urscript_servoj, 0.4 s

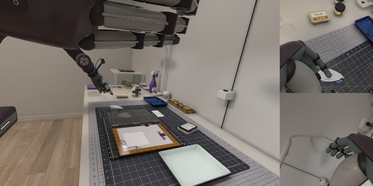R joints 13 -13 -19 128 116 43 -49, 536 -313 436, 73 67 14, 69 -72 -10, 114, tips 15 -24 137, 21 109 141, 4 109 141, -13 110 136, -28 111 118. L joints 17 20 -10 113 155 -4 -94, 622 329 118, 52 -51 -68, -28 -86 43, 10, tips 15 -20 139, 16 -57 139, 7 -35 79, -9 -32 69, -22 -32 62. Torso joints 452. Camera 485 -503 366, 36 89 -27, 93 -35 8
servoj([0.2318, -0.2297, -0.3333, 2.2254, 2.0188, 0.7589, -0.8568]) # right
rq_move(0) # right
set_thumb([0.015, -0.024, 0.137]) # right
set_index([0.021, 0.109, 0.141]) # right
set_middle([0.004, 0.109, 0.141]) # right
set_ring([-0.013, 0.110, 0.136]) # right
set_little([-0.028, 0.111, 0.118]) # right
servoj([0.2991, 0.3433, -0.1820, 1.9776, 2.7134, -0.0670, -1.6468]) # left
rq_move(232) # left
set_thumb([0.015, -0.020, 0.139]) # left
set_index([0.016, -0.057, 0.139]) # left
set_middle([0.007, -0.035, 0.079]) # left
set_ring([-0.009, -0.032, 0.069]) # left
set_little([-0.022, -0.032, 0.062]) # left
set_torso([0.452])

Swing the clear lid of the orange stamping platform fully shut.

servoj([0.2320, -0.2300, -0.3341, 2.2255, 2.0166, 0.7608, -0.8555]) # right
servoj([0.2359, 0.4898, -0.1239, 1.7532, 2.5704, -0.5866, -1.4108]) # left
rq_move(231) # left
set_thumb([0.014, -0.022, 0.139]) # left
set_index([0.015, -0.062, 0.140]) # left
set_middle([0.007, -0.035, 0.080]) # left
set_ring([-0.009, -0.032, 0.070]) # left
set_little([-0.022, -0.032, 0.063]) # left
